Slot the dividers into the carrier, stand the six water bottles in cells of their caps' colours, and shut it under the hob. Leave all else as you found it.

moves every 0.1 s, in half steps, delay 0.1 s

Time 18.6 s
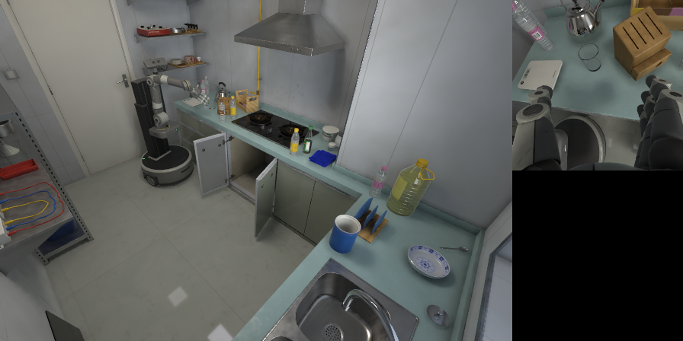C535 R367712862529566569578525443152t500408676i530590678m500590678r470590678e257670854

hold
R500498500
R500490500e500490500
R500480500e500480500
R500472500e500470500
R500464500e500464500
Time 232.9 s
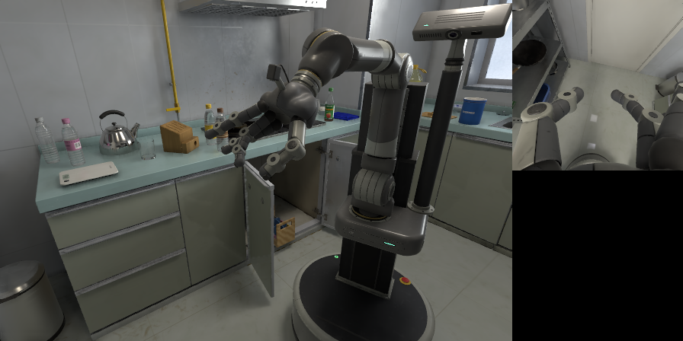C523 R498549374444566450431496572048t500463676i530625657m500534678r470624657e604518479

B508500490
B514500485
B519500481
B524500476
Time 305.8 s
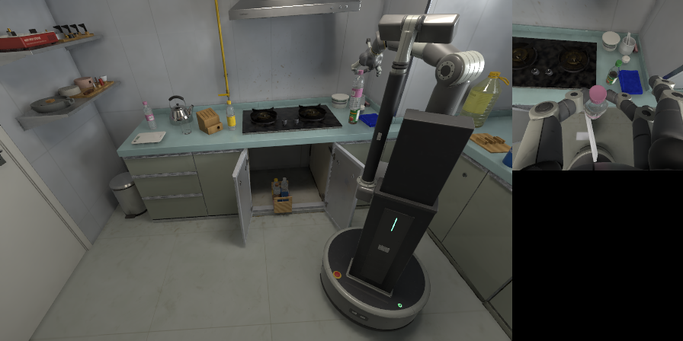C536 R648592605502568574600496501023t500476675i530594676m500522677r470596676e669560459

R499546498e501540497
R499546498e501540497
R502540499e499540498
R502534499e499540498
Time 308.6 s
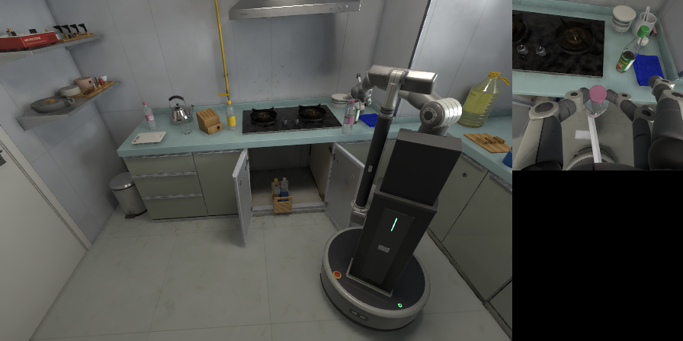C536 R640637603498569572600496507023t500476675i530594676m500522677r470596676e669597459

R439562477492482498500
R435572474490480499500
R432580472490478499500
R431586467489478497500
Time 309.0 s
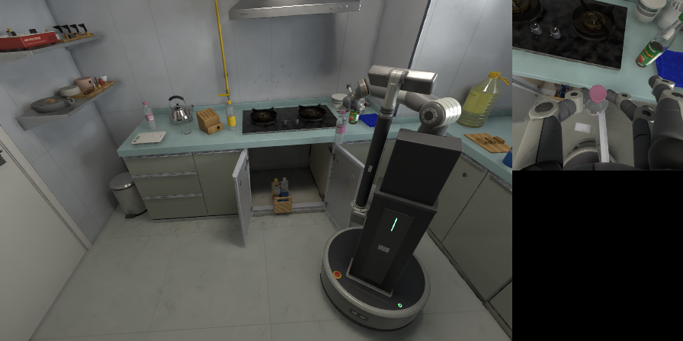C536 R626653598488574566597496522023t500476675i530594676m500522677r470596676e669597460

R434592468486478496500
R441596469486480496500
R444598469488480495500
R446600468488480495500
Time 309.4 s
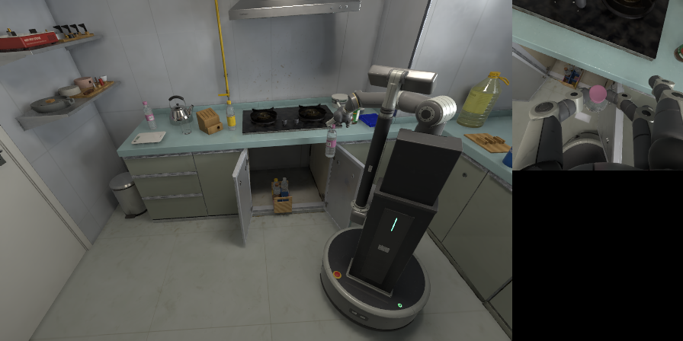C536 R612674591481580557592495538023t500476675i530594676m500522677r470596676e667597466

R450604473488480495500
R455606477488482495500
R458606482490484494500
R457606489493484495500
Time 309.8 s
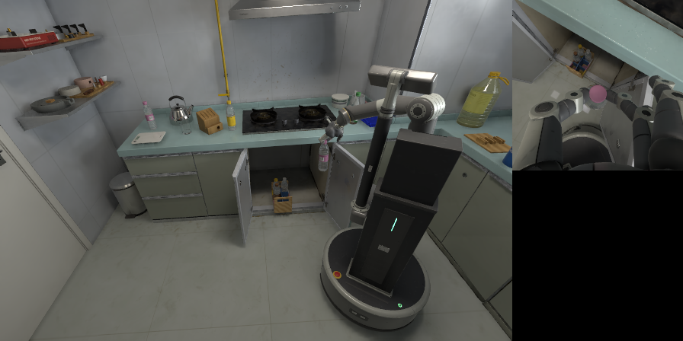C536 R600699585478586546586495551023t500476675i530594676m500522677r470596676e662598479

R459608496494484497500
R457608505497488499500
R455606514501490502500
R455602523502490503500
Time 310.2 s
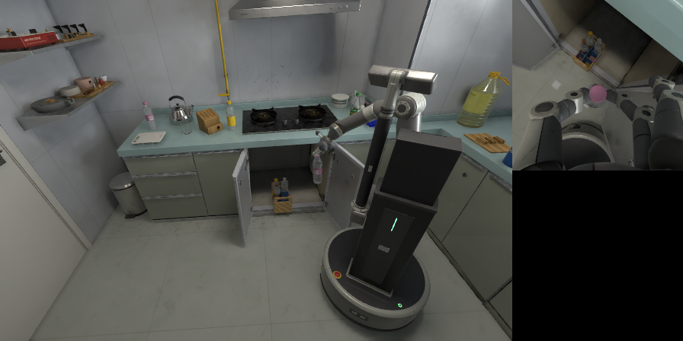C536 R590724585475588541579495561023t500476675i530594676m500522677r470596676e653603497

R455598534505492504500
R452594545508496507500
R450588553512498509500
R448578563513498511500
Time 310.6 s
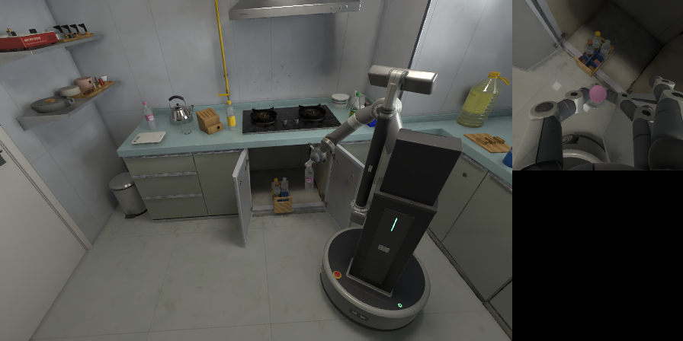C536 R579747593469585542576495565023t500476675i530594676m500522677r470596676e638615514

R446572571514500513500
R446564580514502513500
R444558584516504512500
R443550587516504512500
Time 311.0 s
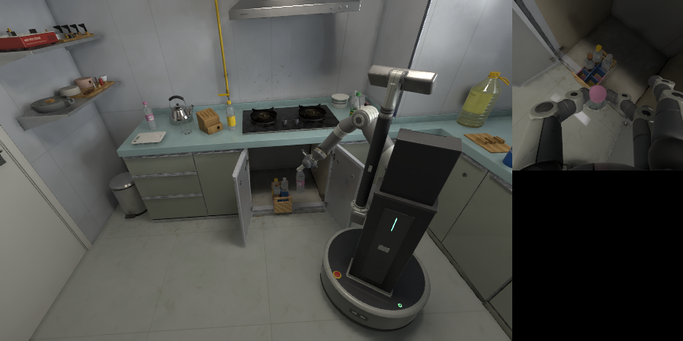C536 R567764610462578549576496564023t500476675i530594676m500522677r470596676e624633527

R442544585516504512500
R449534581516506512500
R452528575513506511500
R457522567511506508500
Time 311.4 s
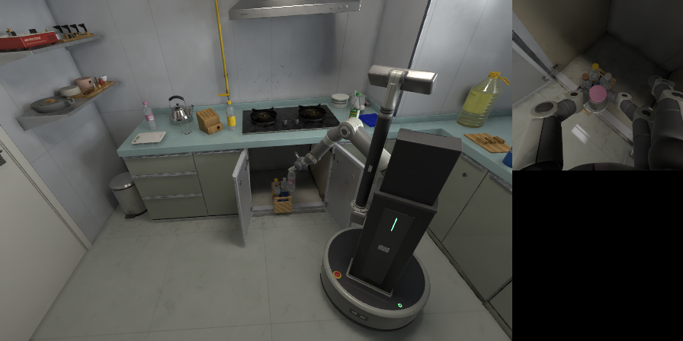C536 R555774625458571557578496562023t500476675i530594676m500522677r470596676e617647533

R466520558508504507500
R473512542507502505500
R484504532505504504500
R487498521
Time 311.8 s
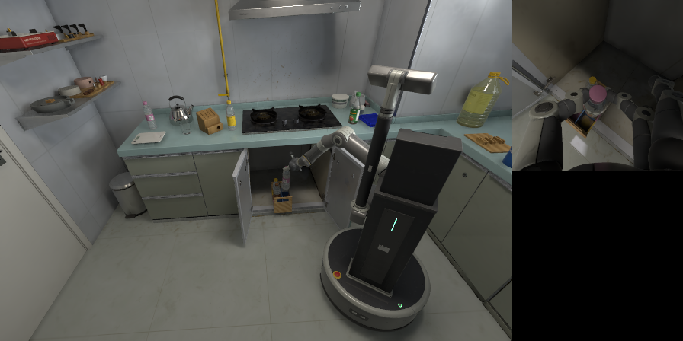C536 R547780638457566562580496560023t500476675i530594676m500522677r470596676e612662537

R492498514504502503500
R497498506
hold
hold
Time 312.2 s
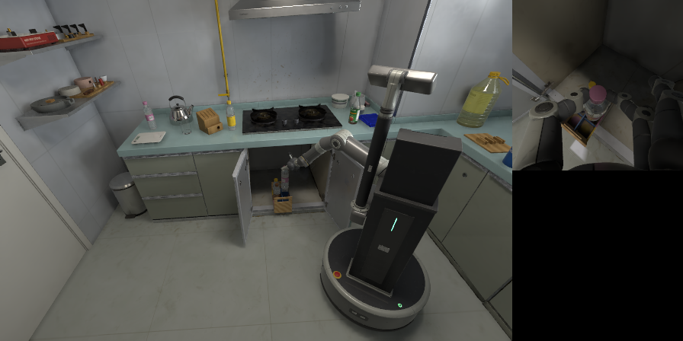C536 R545781641457564563581497558023t500476675i530594676m500522677r470596676e611666538

hold
hold
hold
hold
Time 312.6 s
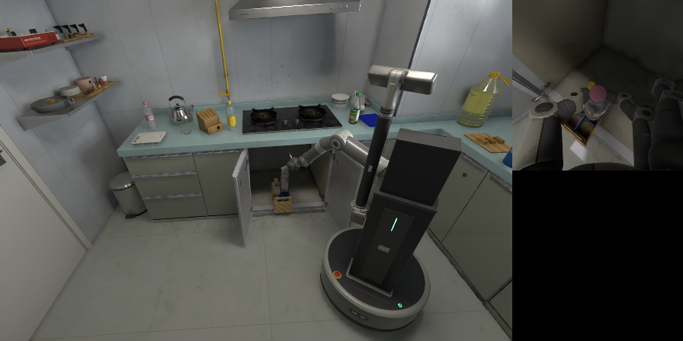C536 R545781641457564564581497558023t500476675i530594676m500522677r470596676e610666538

R501494502
hold
hold
hold
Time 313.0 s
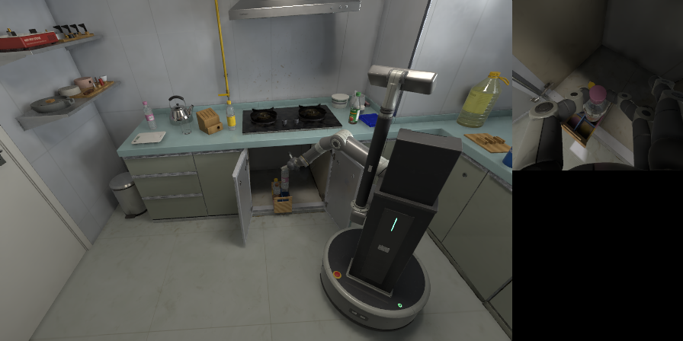C536 R545780641457564564581497558023t500476675i530594676m500522677r470596676e611666538

R502500499
R504504500
R504506500
R503508501
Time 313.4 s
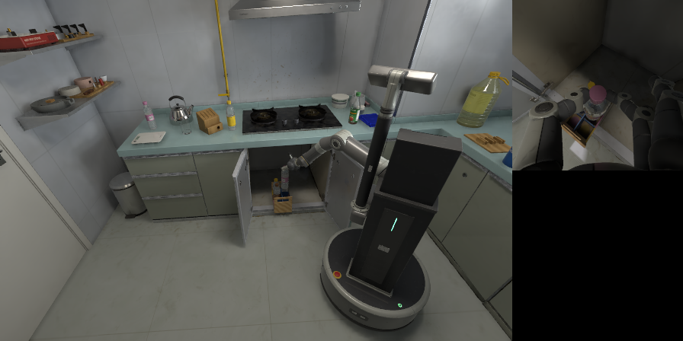C536 R545781641457564564581497558023t500476675i530594676m500522677r470596676e611666538

R503516501
R505522502
R505524502
R504524500
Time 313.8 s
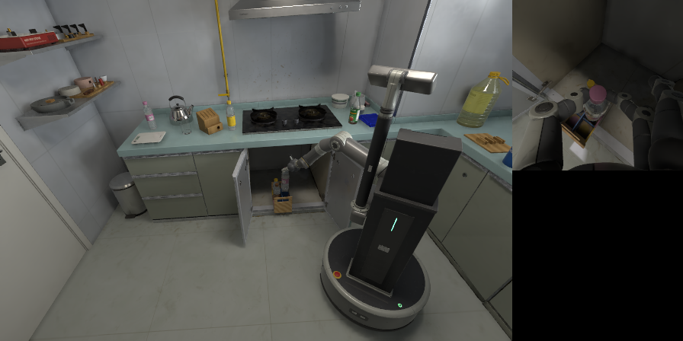C536 R546785642457564564581497558023t500476675i530594676m500522677r470596676e611669539

R503524498
R504524500
R501526502502500499500
R499530498
